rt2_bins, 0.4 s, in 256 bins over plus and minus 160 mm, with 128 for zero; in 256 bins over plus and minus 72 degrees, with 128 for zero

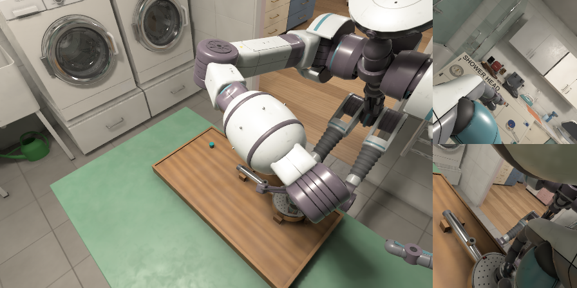R 607 56 85, -4 -3 -100, -90 -44 5, 13, tips 24 34 133, 27 80 136, 9 56 79. L 758 310 276, 49 -85 -19, -87 -49 -7, 119, tips 21 13 152, 30 -130 154, 6 -130 154. Camera 1011 208 701, -46 -52 -71, -72 70 -5

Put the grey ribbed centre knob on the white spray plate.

0 127 128 124 128 128 128 255 128 128 128 128 128 128 128 128 128 128 128 128 128 128 128 0 128 128 128 128 128 128 128 128 128
